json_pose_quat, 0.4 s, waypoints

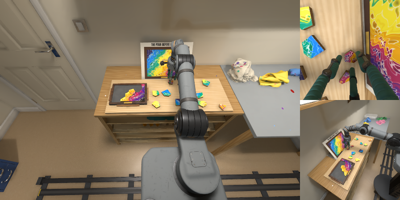R 744 -28 68, 4 0 -100, 81 58 3, 49. Base. Camera 13 166 813, 58 -2 -82, -3 -100 0
{"arm": {"position": [0.744, -0.028, 0.068], "rotation": [0.020, 0.458, 0.889, 0.008], "gripper": 0.049}, "base": [0.000, 0.000, 0.000]}

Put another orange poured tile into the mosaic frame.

{"arm": {"position": [0.746, -0.030, 0.066], "rotation": [0.024, 0.460, 0.887, 0.008]}}
